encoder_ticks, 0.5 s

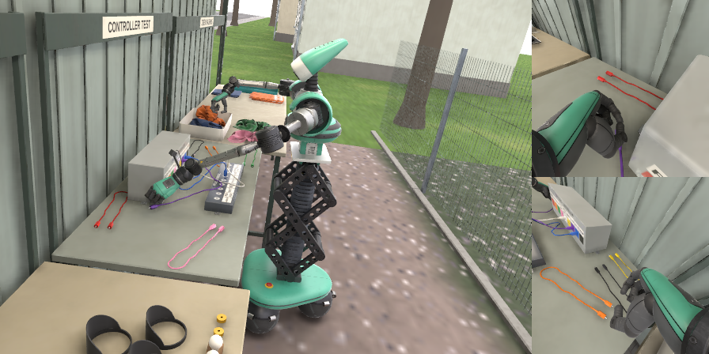R joints 84 79 -82 81 121 -64 -31, 493 -409 1035, -15 25 -96, 87 50 -1, 12, tips 17 28 106, 18 66 108, 6 44 74, -10 40 66, -21 39 60. L joints 73 57 -99 59 44 -23 114, 650 490 867, 49 -30 -82, -51 -86 1, 0, tips 17 -39 106, 20 -51 108, 7 -44 69, -9 -41 61, -21 -40 55. Torso joints 319. Base. Camera 249 2080 1646, -3 -93 -36, -99 -2 13
2998,2948,1111,2968,3430,1324,1693,12,17,28,106,18,66,108,6,44,74,-10,40,66,-21,39,60,2877,2691,920,2720,2545,1782,3344,0,17,-39,106,20,-51,108,7,-44,69,-9,-41,61,-21,-40,55,319,0,0,2048

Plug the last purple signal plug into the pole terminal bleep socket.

2998,2947,1110,2967,3430,1324,1693,12,16,28,106,18,66,108,6,44,74,-10,40,66,-22,39,59,2839,2644,931,2649,2523,1815,3367,0,17,-41,105,20,-50,107,7,-44,68,-10,-41,61,-21,-40,55,319,0,0,2048
